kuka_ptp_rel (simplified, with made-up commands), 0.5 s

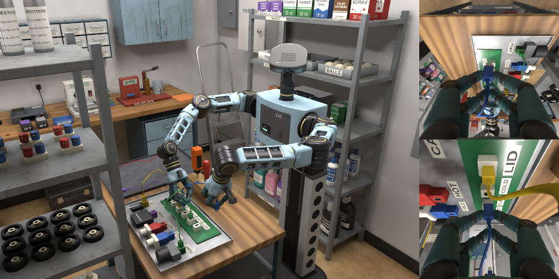R joints 98 11 -126 55 -23 53 14, 586 8 101, -4 59 -81, -100 -3 3, 10, tips 19 -14 129, 19 12 130, -19 5 129, -19 -4 129. L joints 100 40 -96 60 -59 88 19, 582 226 223, -5 -43 -90, 100 -2 -5, 10, tips 18 11 130, 19 -15 131, -19 -5 130, -19 4 130. Torso joints 736. Base. Camera 1096 1060 884, -47 -78 -40, -85 52 -2

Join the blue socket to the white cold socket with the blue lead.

R: PTP_REL {A1 -0.70, A2 -0.37, A3 0.04, A4 -0.66, A5 -0.04, A6 -0.14, A7 -0.28}
R: GRIP(0.0)
L: PTP_REL {A1 -0.01, A2 -0.04, A3 0.00, A4 -0.06, A5 0.00, A6 0.02, A7 -0.02}
L: GRIP(0.0)
